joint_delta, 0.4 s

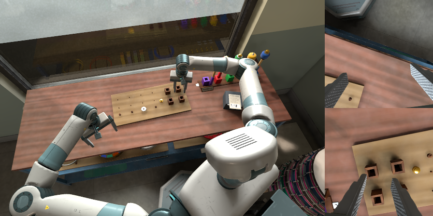R joints 70 51 -72 105 -102 95 -84, 589 -312 155, 0 0 -100, 70 71 -1, 50. L joints 91 46 -86 110 -88 94 -115, 570 234 253, 0 0 -100, 0 100 0, 128. Torso joints 750. Base. Camera 99 210 1176, 39 -30 -87, -62 -78 -1

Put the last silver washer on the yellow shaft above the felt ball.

R504347476396458495545500 L500501500501500500500500 B500500500
